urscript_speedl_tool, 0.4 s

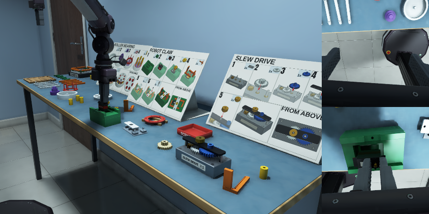R -222 280 1051, -3 100 -6, 69 -3 -73, 13. L -648 -9 1548, 0 100 0, 51 0 -86, 110. Base. Camera 375, 0 29 96, 100 0 0

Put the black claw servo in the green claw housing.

speedl(in_tool([0.008, -0.009, 0.021, -0.05, -0.11, -0.01]), a=5) # right
rq_move(255) # right
speedl(in_tool([0.000, -0.002, 0.001, 0.00, 0.00, 0.00]), a=5) # left
rq_move(0) # left
set_base([0.000, 0.000, 0.000])
